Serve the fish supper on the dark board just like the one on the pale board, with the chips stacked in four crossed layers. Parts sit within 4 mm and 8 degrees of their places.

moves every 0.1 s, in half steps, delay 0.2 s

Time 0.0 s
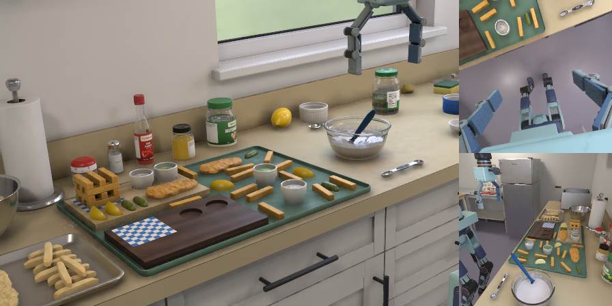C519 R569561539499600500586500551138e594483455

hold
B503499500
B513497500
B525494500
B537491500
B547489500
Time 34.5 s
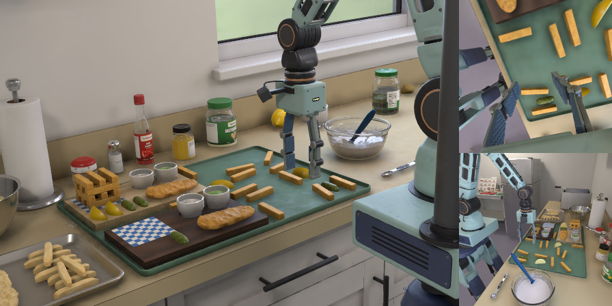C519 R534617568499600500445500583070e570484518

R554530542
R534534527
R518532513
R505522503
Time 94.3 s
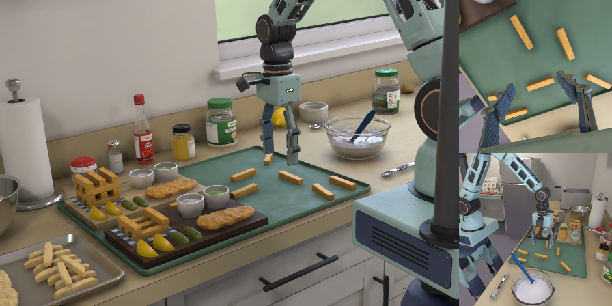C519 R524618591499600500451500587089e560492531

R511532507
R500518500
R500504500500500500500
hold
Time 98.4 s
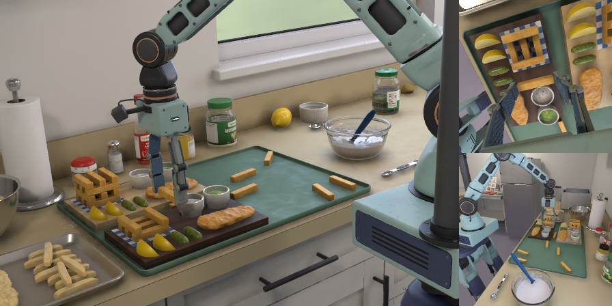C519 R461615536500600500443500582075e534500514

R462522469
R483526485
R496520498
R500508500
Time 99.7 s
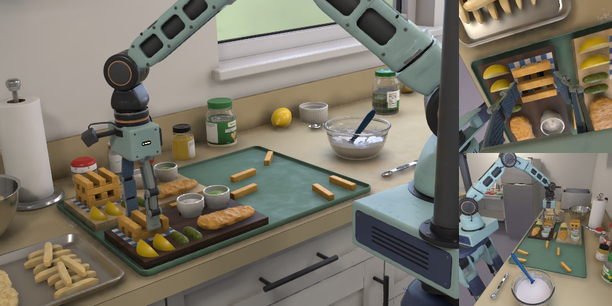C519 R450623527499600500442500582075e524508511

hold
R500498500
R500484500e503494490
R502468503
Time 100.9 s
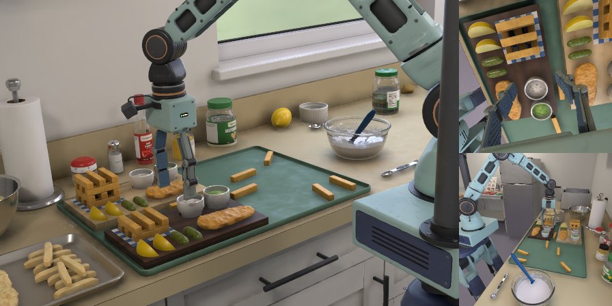C519 R468615545499600499438500579082e536499516

R574502574499496498460
R574504574499494498500
R570510569502494499500
R567516565502496499500
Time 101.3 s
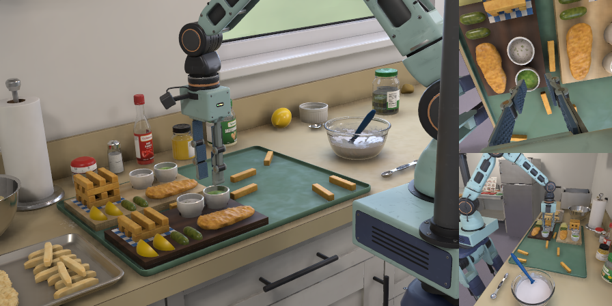C519 R485615561499600499435500576035e545495522

R555528556500496500500e509506524
R541536542500496500500
R523536523
R510530510
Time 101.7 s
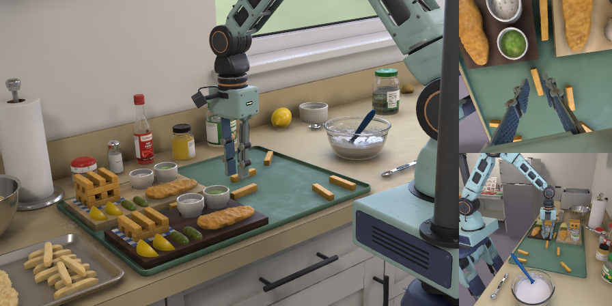C519 R498620575499600499432500574029e550495528

R501516502
hold
hold
hold
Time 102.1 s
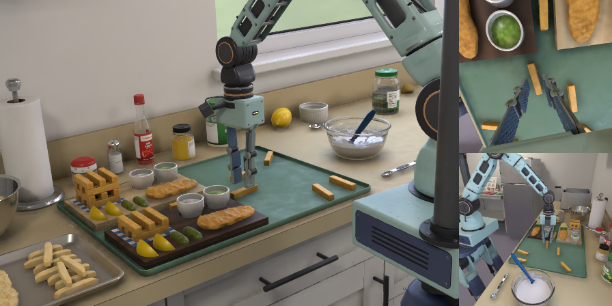C519 R500625577499600499432500573029e548497531

R500512500
R500524500
R501524502
R501518502
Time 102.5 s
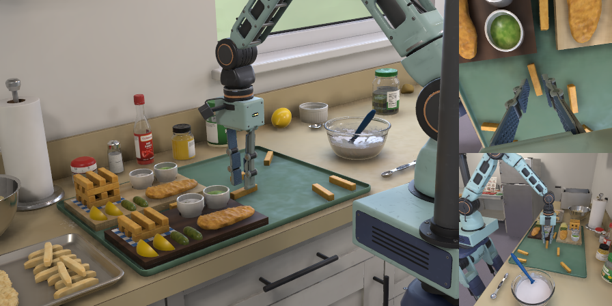C519 R500627577499600500432500573029e548498532

R502512499
R499506498
hold
R498500501
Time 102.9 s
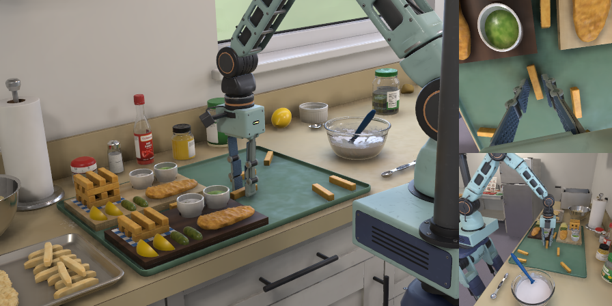C519 R500631577499600500432500573029e546500533

R501500502500500500485
hold
R500500500
hold
R500498500500500500497
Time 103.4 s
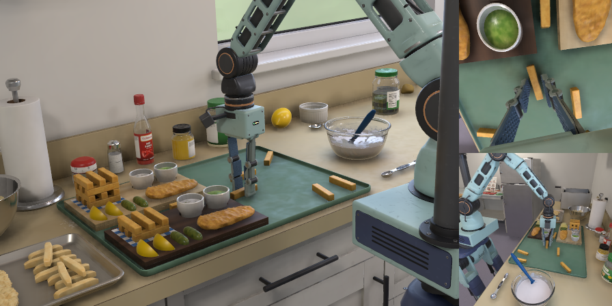C519 R500631577499600500432500573023e546500533

R500482500
R498464497
R489440486500500500496
R478426472500502500509
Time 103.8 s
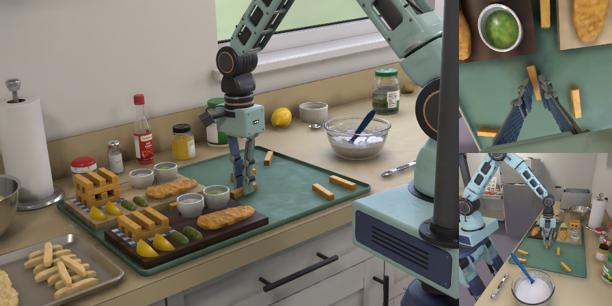C519 R500629577499600500432500573015e547499533

R459428451
R445446434500504500500
R435464421500506500500
R431476417500506500500
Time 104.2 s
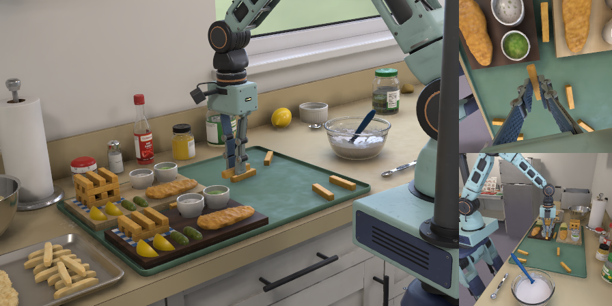C519 R495615571499600500433499574015e551493525

R430488415499506498500
R427496415500506500500
R430500415500506500500
R430500415498506501500
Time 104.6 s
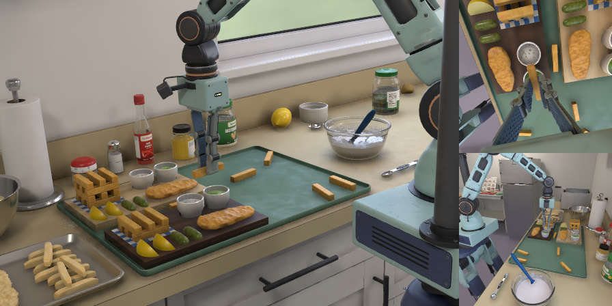C519 R480609552500600500436500577015e546493517

R430504415498506501500e459520468
R432510421498506501500
R441520429501504502500
R455530446501504502500
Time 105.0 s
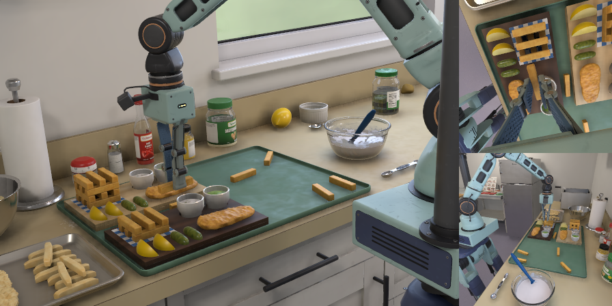C519 R465609534500600500440500580015e538496511

R472532468
R489530486
R496516495498500501500
hold
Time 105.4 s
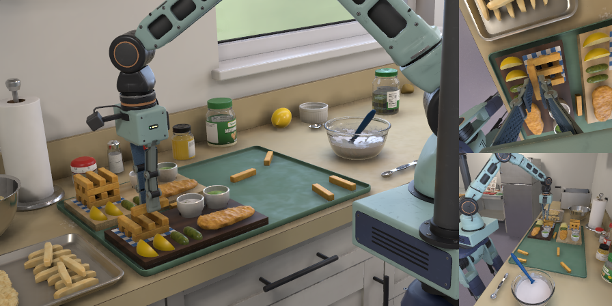C519 R455615522500600501442499582015e530502507

R500500500
hold
R501502502
R501508502
R500512500
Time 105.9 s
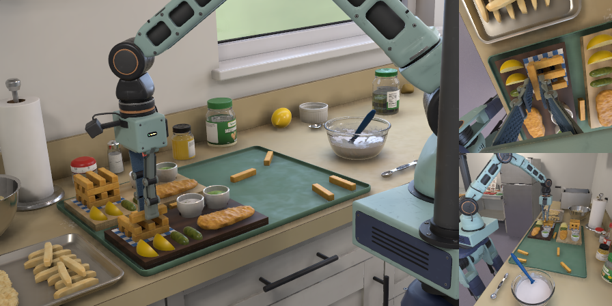C519 R454617521499600500442500582015e529502507

R500510500500498500500
R500506500500498500510
R500502500500500500508
hold
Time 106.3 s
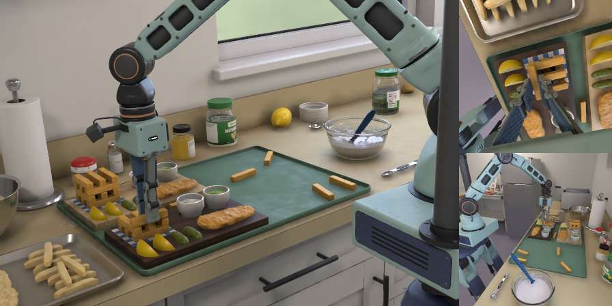C519 R454619521500600500442500581015e528503507

hold
R500496500
R500482500
R501468504500502500540
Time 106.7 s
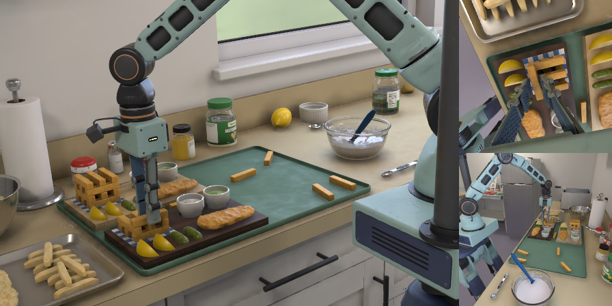C519 R454619521500600500442500581023e528503507

R512464521500512500540
R525468544500522500540
R536480561500530500540
R540492570500536500540
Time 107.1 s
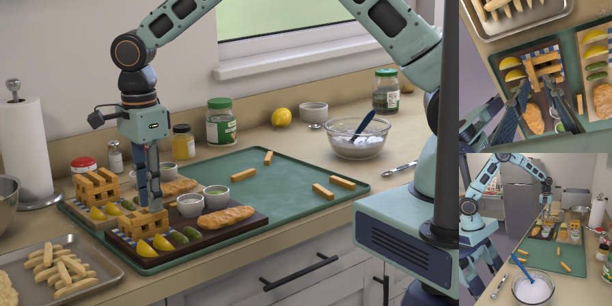C519 R456613524499600500447500585037e531501507

R540500570500538500533
R542500572500536500500
R540500573500536500500
R542500572499538498500
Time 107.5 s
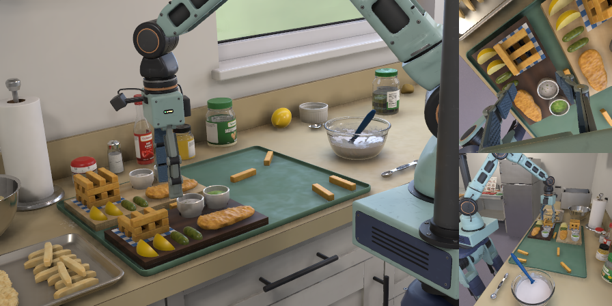C519 R465611539499600500471500596090e536498511

R540502570499536498500
R540500570500536500500
R540500573502536499500e504500515
R540500573502536499500e501502514
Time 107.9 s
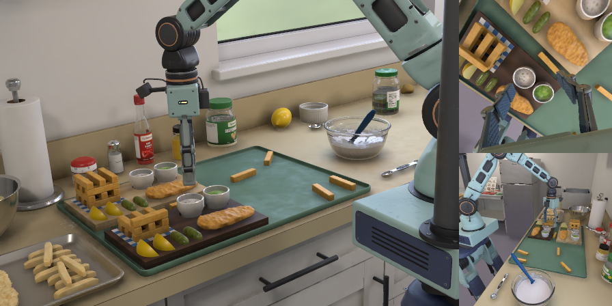C519 R474611555499600499499501600090e539497516

R538500570500536500500e502504519
R540500570500538500500e505506522
R542500572502536499500
R542502572502536499500
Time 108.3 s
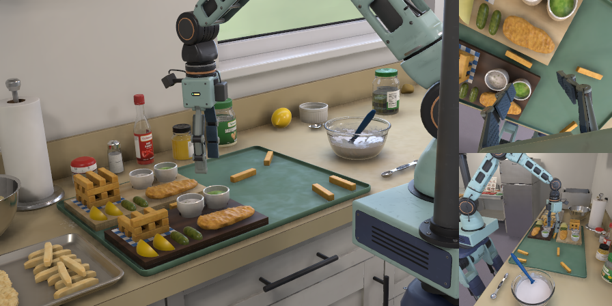C519 R482611571499600499527501596090e540498520

R539506571500536500500
R542512572500538500500
R540520573500538500500
R539530569502534499500
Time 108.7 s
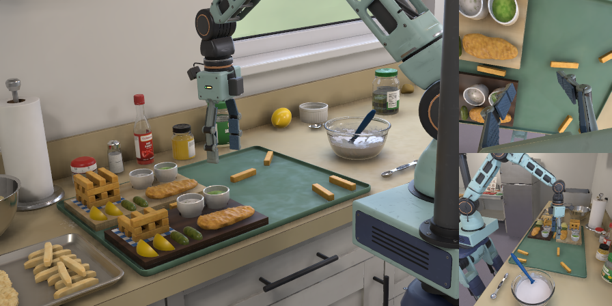C519 R490611585500600499549501587090e540500526

R531542555503528500500
R524550543501522502500
R513546523500512500500
R506534511
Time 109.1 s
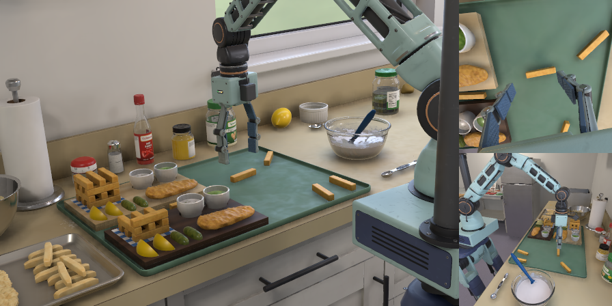C519 R499619600500600500572501570090e539505534

R501518502503502500500
hold
R500500500500500500500
R499498498
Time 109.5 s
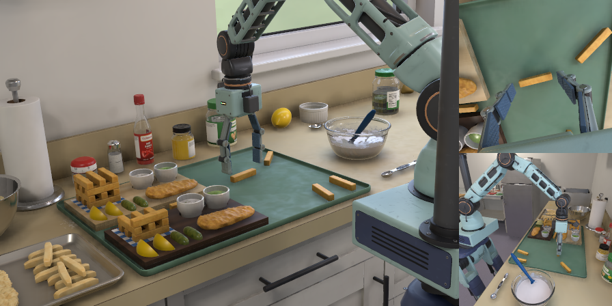C519 R500626603500600500575500567090e537509538

hold
hold
hold
R500512500
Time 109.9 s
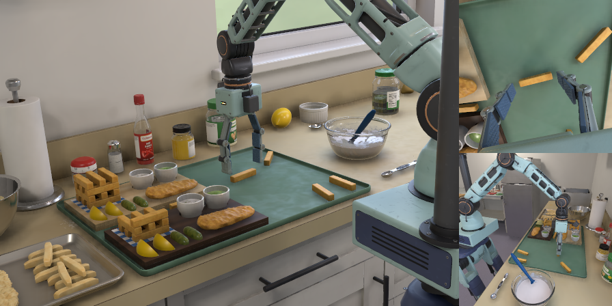C519 R500625603500600500574500567090e537509538

R500524500
R500526500
R500520500
R500512500
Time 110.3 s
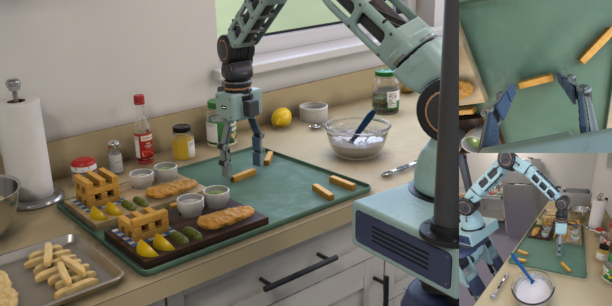C519 R500629603500600500574500567090e537510539

R500506500
hold
hold
R500500500500500500484
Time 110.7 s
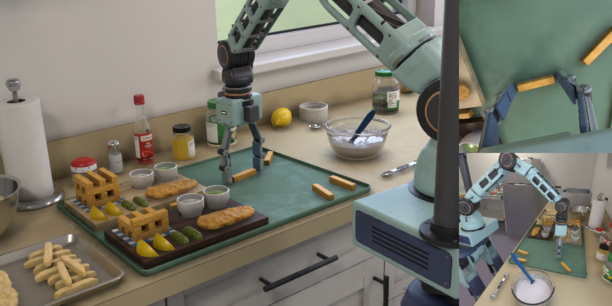C519 R500631603500600500574500567090e536512540

hold
hold
hold
hold
hold
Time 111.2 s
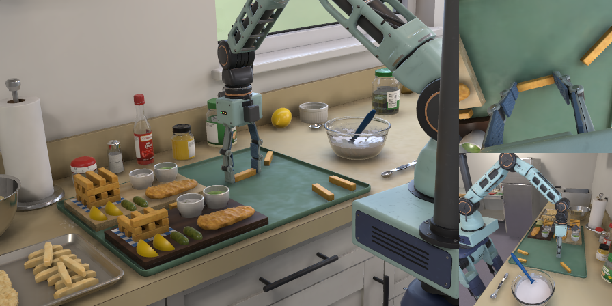C519 R500631603500600500574500567075e536512540

R500492500
R498474497
R489456486
R474444467500502500500
R458446447500504500500
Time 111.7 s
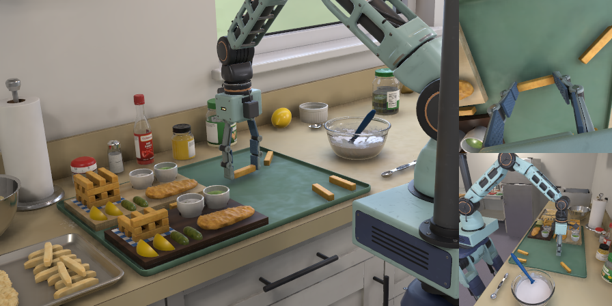C519 R500627602500600500574500567075e537510539

R445458431
R436472420500504500500e482484445
R434484417
R434494417500504500500
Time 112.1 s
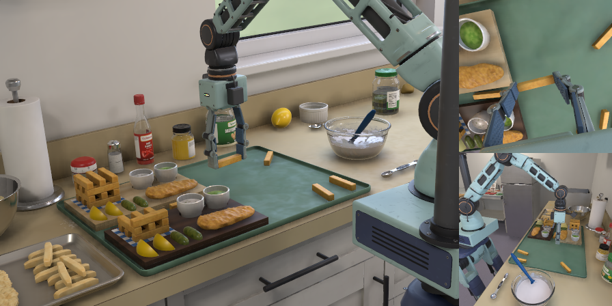C519 R490617589499600500576500565075e537504530

R433498415500504500500
R433500415500504500500
R434500417
R433500415498504501500
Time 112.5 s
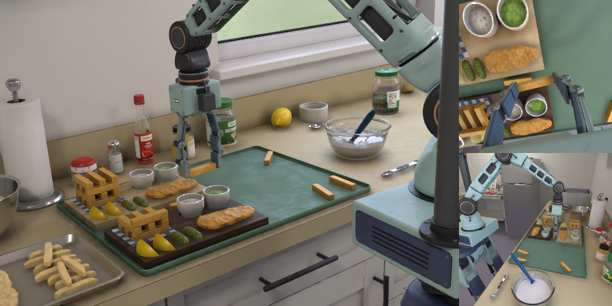C519 R475615571500600501578500563075e532503519

R436500416
R434500417498504501500
R435500419500504500500
R440502425500504500500
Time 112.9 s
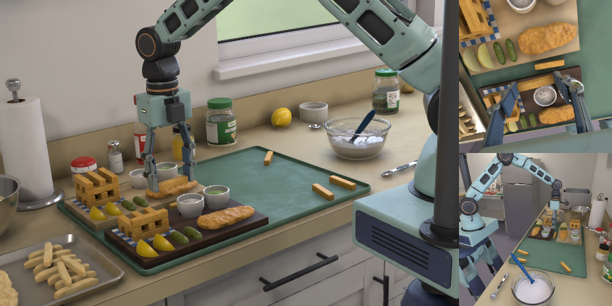C519 R462615554499600500579500561075e527505511

R448504434e475522466
R461506451498502501500
R474510467
R488510484
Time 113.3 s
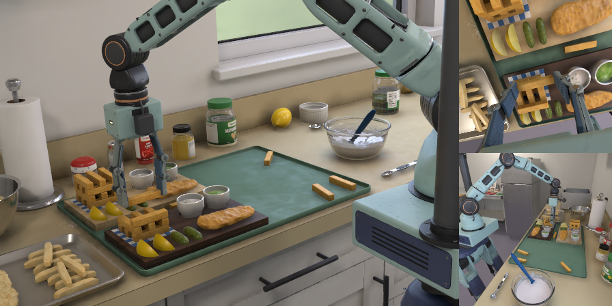C519 R448616536500600500581500558075e522509503

hold
R499500498
hold
hold
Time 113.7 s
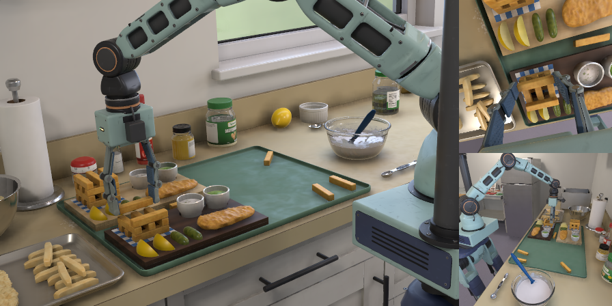C519 R446617533499600500581501558075e519511501

R500506500
R500512500
R500512500
R500506500502500499508
hold
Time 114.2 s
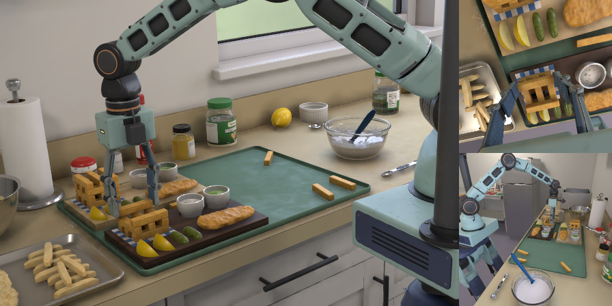C519 R446619533499600500581501558075e519512501

R500500500500500500500
hold
R501498502500500500504
R500484500
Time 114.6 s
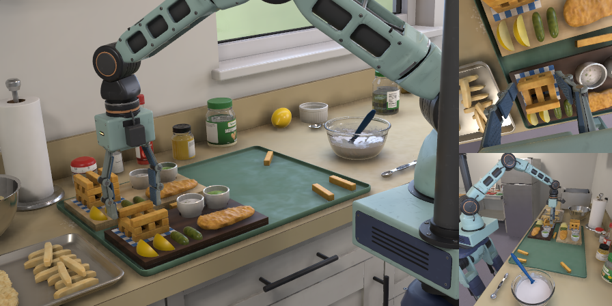C519 R446619533500600500581500558083e519512501

R504468505
R521466529500502500500
R543472558500504500500
R558486576500504500500
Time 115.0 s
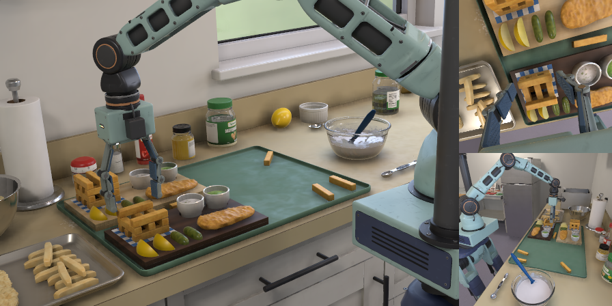C519 R446616533500600500581500558087e520511501

R563496585500504500500
R563512585499506498500
R560526582499506498500
R544540562
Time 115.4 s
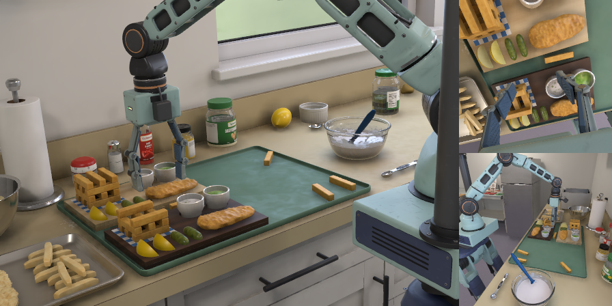C519 R459613551499600500583500555087e526505507

R530552540
R515548519
R506536508
R501518502
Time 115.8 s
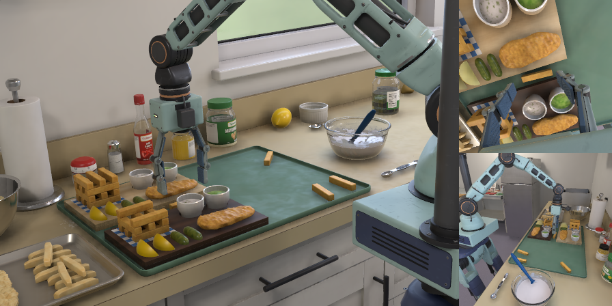C519 R468622563500600499584500553087e527507515

hold
hold
R500500500500502500500
R500500500
hold
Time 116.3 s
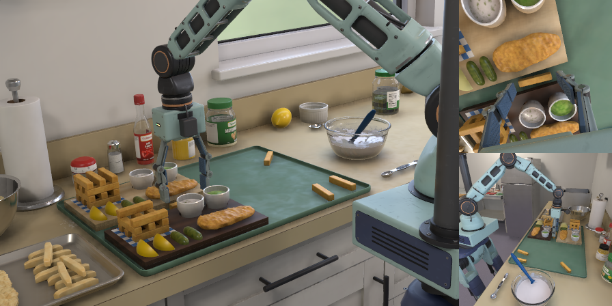C519 R468626564500600500584500554087e525509516

R500500500
R500510500
R500522500
R500526500
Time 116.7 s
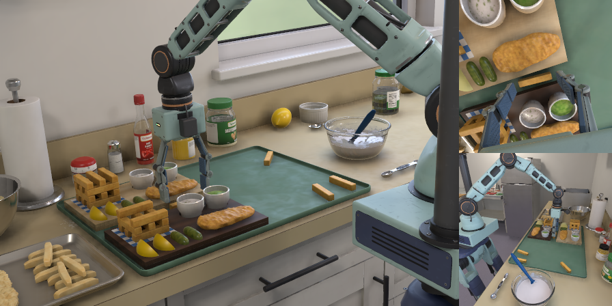C519 R468626564500600500585500553087e525509516

R500520500
R500512500
R500506500
hold
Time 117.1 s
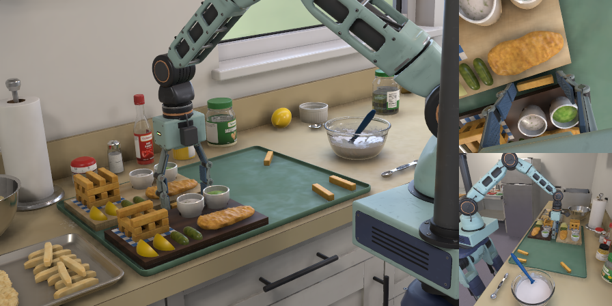C519 R468631564500600500585500553087e524511517

hold
R500500500500498500487
Re497500492
hold
hold
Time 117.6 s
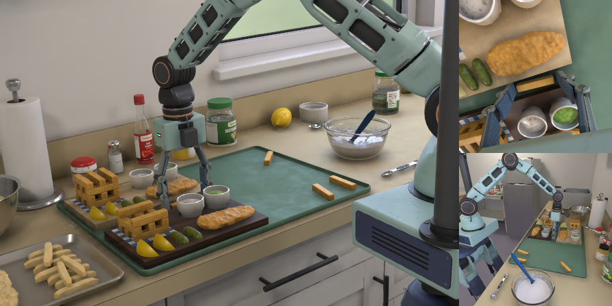C519 R468631564500600500585500553087e523511518

R500498500500500500497
R500484500
R499468498
R495448491500500500496
